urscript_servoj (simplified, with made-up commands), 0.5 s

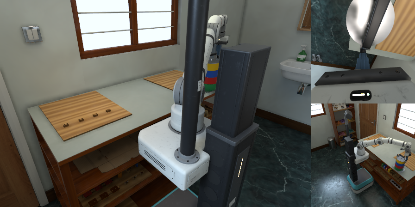R joints 64 55 34 -1 81 6, 384 -684 256, 6 -16 -99, 94 34 0, 0. Torso joints 484. Base. Camera -424 579 541, 69 -57 -43, -64 -77 -1
servoj([1.1245, 0.9616, 0.5926, -0.0146, 1.4165, 0.1039])
rq_move(255)
set_torso([0.484])
set_base([0.000, 0.000, 0.0000])

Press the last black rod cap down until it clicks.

servoj([1.1243, 0.9610, 0.6069, -0.0147, 1.4030, 0.1042])
set_base([0.000, 0.000, -0.0003])
